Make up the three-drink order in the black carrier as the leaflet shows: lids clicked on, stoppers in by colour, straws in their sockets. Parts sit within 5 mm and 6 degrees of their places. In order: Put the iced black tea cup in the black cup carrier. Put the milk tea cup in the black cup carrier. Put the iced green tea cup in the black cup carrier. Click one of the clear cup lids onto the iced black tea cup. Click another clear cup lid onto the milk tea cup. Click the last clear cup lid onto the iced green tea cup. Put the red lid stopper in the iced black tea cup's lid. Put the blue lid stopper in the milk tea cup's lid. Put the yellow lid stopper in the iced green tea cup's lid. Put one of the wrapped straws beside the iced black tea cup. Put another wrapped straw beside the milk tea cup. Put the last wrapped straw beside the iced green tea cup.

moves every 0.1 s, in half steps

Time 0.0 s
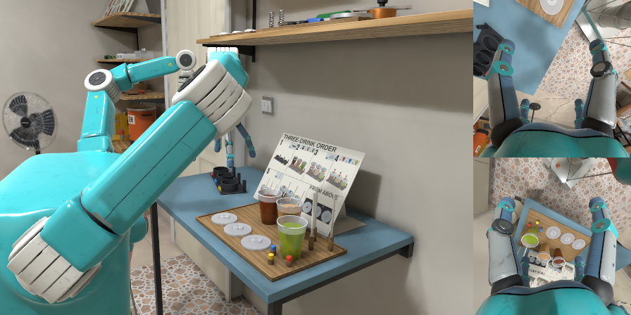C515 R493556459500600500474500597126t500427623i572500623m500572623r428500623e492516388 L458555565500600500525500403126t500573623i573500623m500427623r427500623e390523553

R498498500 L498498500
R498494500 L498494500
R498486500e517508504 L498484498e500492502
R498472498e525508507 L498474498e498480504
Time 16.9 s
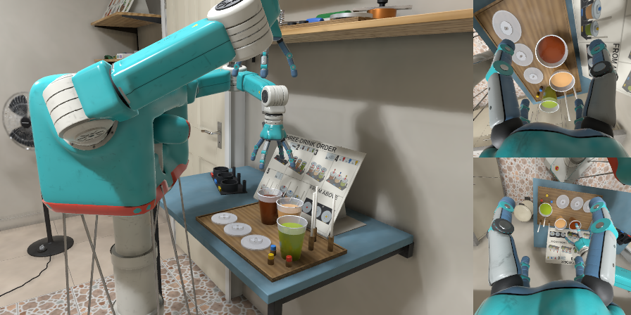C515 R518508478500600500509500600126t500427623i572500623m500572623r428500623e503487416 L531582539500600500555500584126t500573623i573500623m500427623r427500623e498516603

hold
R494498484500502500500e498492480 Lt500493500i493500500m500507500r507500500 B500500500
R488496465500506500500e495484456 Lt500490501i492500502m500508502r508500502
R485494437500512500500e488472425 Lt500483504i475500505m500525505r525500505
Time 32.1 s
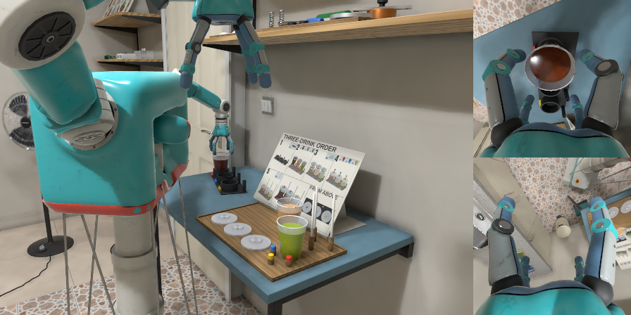C515 R496508382500600500561501579126t500427623i572500623m500572623r428500623e451489338 L480607676500600500552500586101t500557623i557500623m500443623r443500623e440523625

Le478532502
Le482538498
L498498500e484538500
Le480548498
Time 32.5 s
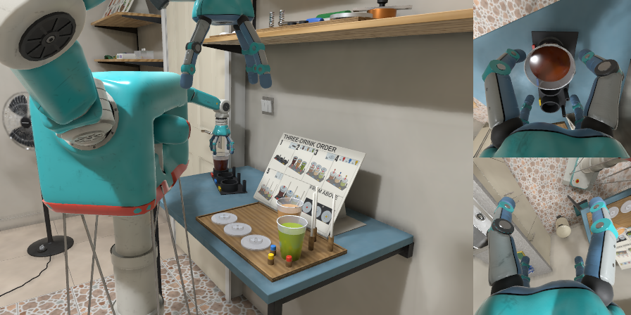C515 R496508382500600500561501579126t500427623i572500623m500572623r428500623e451489338 L481607676500600500552500585101t500557623i557500623m500443623r443500623e436529625

L496500500498500500500e485548495
Le491544495
L501498492t500505500i506500500m500495500r495500500e487534495
L508494477e484512498
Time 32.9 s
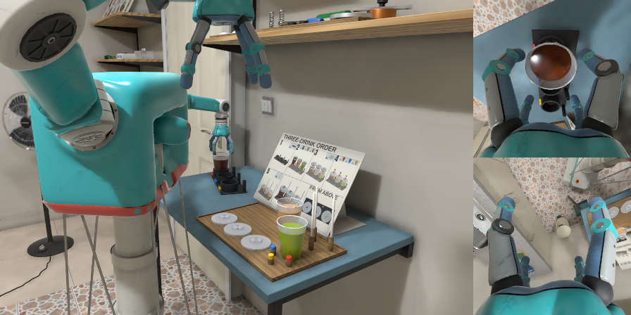C515 R496508382500600500561501579126t500427623i572500623m500572623r428500623e451489339 L481607675500600500552500585106t500560623i559500623m500441623r441500624e433539624

L516490458500498500500e478496498
R498498500 L523488435
L530486417500496500500e470494497
L535484406e476500497
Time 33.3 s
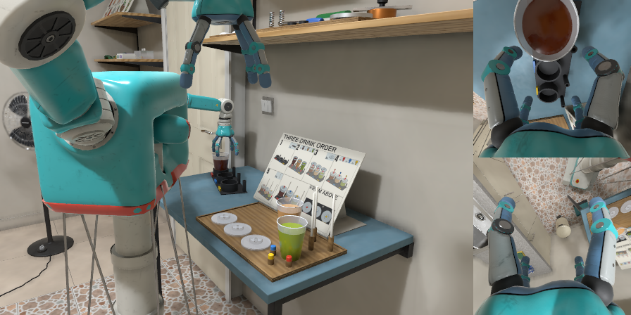C515 R496508382500600500561501579126t500427623i572500623m500572623r428500623e451488339 L487605660500600500550500587110t500562623i562500623m500438623r439500623e427537623

L538482400498496500500e484496498
L538482398498494502500e498498500
L538482400e506498501
L538482400500496500500e512494503
